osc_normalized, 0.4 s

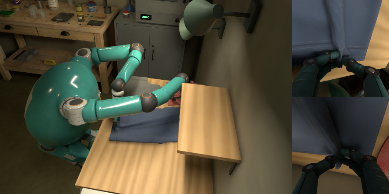R 706 -85 835, 26 -20 -94, 17 97 -16, 0, tips 0 -8 142, 12 7 144, -12 7 144. L 254 -136 834, -13 -41 -90, -11 -90 42, 0, tips 0 9 142, 12 -9 145, -12 -8 145. Base. Camera 285 -972 1783, 12 74 -66, 99 -14 3

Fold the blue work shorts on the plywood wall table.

[0.003, -0.001, 0.000, 0.008, -0.001, 0.006, 1.00, 0.000, 0.000, 0.000, 0.000, 0.000, 0.000, 0.000, 0.000, 0.000, 0.007, 0.012, 0.000, 0.075, -0.025, 0.006, 1.00, 0.000, 0.000, 0.000, 0.000, 0.000, 0.000, 0.000, 0.000, 0.000, 0.000, 0.000, 0.000]
